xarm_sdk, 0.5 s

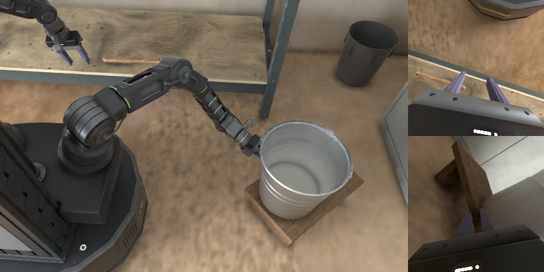R 222 -784 149, -45 -81 -38, -36 -22 91, 23. L 484 11 395, 24 -7 -97, -6 99 -9, 59. Camera -469 -527 1219, 60 3 -80, 6 -100 2
right.set_servo_cartesian([222.0, -783.6, 148.9, 112.6, -10.9, -33.9])
right.set_gripper_position(174)
left.set_servo_cartesian([483.5, 11.3, 395.5, -174.7, 13.6, -175.1])
left.set_gripper_position(455)

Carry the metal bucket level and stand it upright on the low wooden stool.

right.set_servo_cartesian([188.1, -809.8, 152.4, 109.9, -10.1, -34.4])
right.set_gripper_position(150)
left.set_servo_cartesian([483.5, 11.4, 395.5, -174.7, 13.6, -175.0])
